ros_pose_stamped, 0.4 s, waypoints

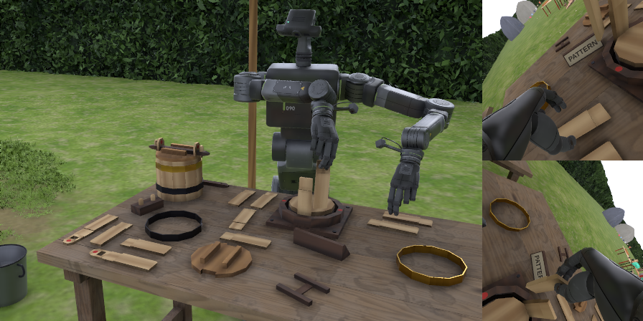R 626 100 219, 11 -15 -98, 95 29 7, 4, tips 15 37 125, 24 55 125, 6 56 124, -10 43 56, -22 42 51. L 565 329 75, 0 0 -100, -94 34 0, 54, tips 15 -12 125, 23 -81 125, 7 -82 126, -10 -40 66, -21 -39 60. Base. Camera 1918 85 638, -94 -17 -31, -18 98 0
right_pose: {position: {x: 0.6255, y: 0.0996, z: 0.2189}, orientation: {x: 0.595, y: 0.798, z: -0.028, w: 0.092}}
right_gripper: {position: 0.0036}
right_thumb: {thumb_x: 0.0150, thumb_y: 0.0368, thumb_z: 0.1248}
right_index: {index_x: 0.0240, index_y: 0.0548, index_z: 0.1255}
right_middle: {middle_x: 0.0056, middle_y: 0.0561, middle_z: 0.1245}
right_ring: {ring_x: -0.0098, ring_y: 0.0427, ring_z: 0.0561}
right_little: {little_x: -0.0219, little_y: 0.0419, little_z: 0.0510}
left_pose: {position: {x: 0.5651, y: 0.3287, z: 0.0747}, orientation: {x: 0.575, y: -0.818, z: 0.001, w: 0.001}}
left_gripper: {position: 0.0541}
left_thumb: {thumb_x: 0.0150, thumb_y: -0.0123, thumb_z: 0.1245}
left_index: {index_x: 0.0233, index_y: -0.0811, index_z: 0.1255}
left_middle: {middle_x: 0.0068, middle_y: -0.0817, middle_z: 0.1257}
left_ring: {ring_x: -0.0097, ring_y: -0.0402, ring_z: 0.0656}
left_little: {little_x: -0.0213, little_y: -0.0390, little_z: 0.0596}
base: {forward: 0.0000, left: 0.0000, turn_left: 0.000}

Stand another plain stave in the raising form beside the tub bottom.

right_pose: {position: {x: 0.6213, y: 0.0978, z: 0.2032}, orientation: {x: 0.612, y: 0.788, z: -0.049, w: 0.051}}
right_gripper: {position: 0.0000}
right_thumb: {thumb_x: 0.0179, thumb_y: 0.0485, thumb_z: 0.1214}
right_index: {index_x: 0.0222, index_y: 0.0481, index_z: 0.1229}
right_middle: {middle_x: 0.0054, middle_y: 0.0519, middle_z: 0.1223}
right_ring: {ring_x: -0.0099, ring_y: 0.0430, ring_z: 0.0560}
right_little: {little_x: -0.0215, little_y: 0.0419, little_z: 0.0509}
left_pose: {position: {x: 0.5656, y: 0.3291, z: 0.0293}, orientation: {x: 0.575, y: -0.818, z: 0.002, w: 0.001}}
left_gripper: {position: 0.0540}
left_thumb: {thumb_x: 0.0151, thumb_y: -0.0122, thumb_z: 0.1245}
left_index: {index_x: 0.0233, index_y: -0.0807, index_z: 0.1255}
left_ring: {ring_x: -0.0097, ring_y: -0.0402, ring_z: 0.0657}
left_little: {little_x: -0.0211, little_y: -0.0391, little_z: 0.0596}
base: {forward: 0.0000, left: 0.0001, turn_left: 0.000}
